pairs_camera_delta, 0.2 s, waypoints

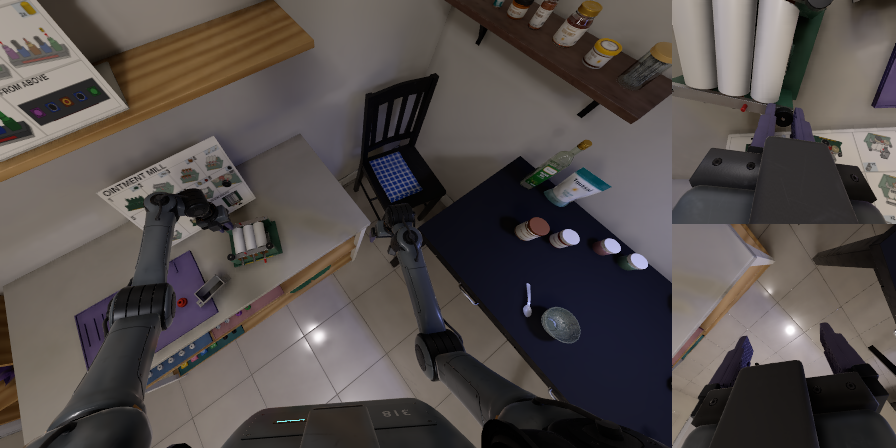R 189 52 863, 0 36 93, 100 -6 2, 94. L -426 12 868, 0 36 93, -94 33 -13, 24. Base. Camera 920, 0 -36 -93

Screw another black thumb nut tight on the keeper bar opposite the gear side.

R: position x=+0 y=+0 z=+0 | L: position x=-1 y=+0 z=+0 rotation rx=+0.0 ry=-0.2 rz=+1.1 grip=+10 | base forward=+0 left=+0 turn_left=+0.0
